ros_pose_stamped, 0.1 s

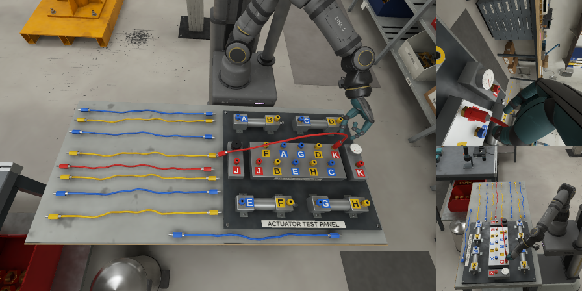R 438 327 943, 54 -37 -75, 56 83 -1, 13, tips 13 22 104, 13 57 105, 5 36 62. Base. Camera 755 -112 1482, -44 5 -89, 0 100 5
pose: {position: {x: 0.4379, y: 0.3268, z: 0.9430}, orientation: {x: 0.274, y: 0.895, z: -0.105, w: 0.335}}
gripper: {position: 0.0126}
thumb: {thumb_x: 0.0126, thumb_y: 0.0216, thumb_z: 0.1040}
index: {index_x: 0.0131, index_y: 0.0572, index_z: 0.1050}
middle: {middle_x: 0.0053, middle_y: 0.0364, middle_z: 0.0622}
base: {forward: 0.0000, left: 0.0000, turn_left: 0.000}

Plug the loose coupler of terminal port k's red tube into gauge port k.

pose: {position: {x: 0.4196, y: 0.2998, z: 0.9864}, orientation: {x: 0.287, y: 0.914, z: -0.102, w: 0.268}}
gripper: {position: 0.0124}
thumb: {thumb_x: 0.0127, thumb_y: 0.0217, thumb_z: 0.1040}
index: {index_x: 0.0131, index_y: 0.0569, index_z: 0.1050}
middle: {middle_x: 0.0048, middle_y: 0.0366, middle_z: 0.0619}
base: {forward: -0.0001, left: 0.0001, turn_left: 0.000}
